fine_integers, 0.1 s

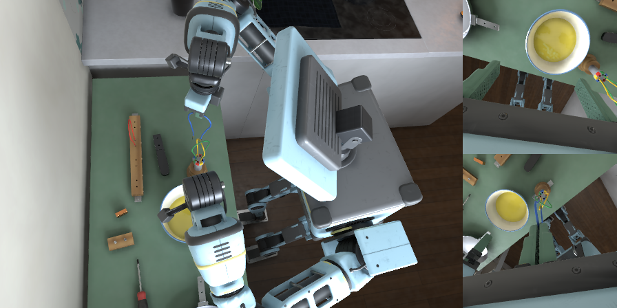R 385 -171 1269, 2 0 -100, -54 -84 -1, 2. L 428 57 1141, 0 0 -100, 0 -100 0, 110. Base. Camera 503 243 1987, -22 -36 -91, -96 22 14
38492,-17135,126871,-30104,8787,-291,209,42809,5674,114097,31372,1,8,11000,0,0,0

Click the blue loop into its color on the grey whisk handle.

37018,-17119,126781,-30234,8284,-163,10,42817,5680,114114,31378,3,13,11000,-24,-17,2
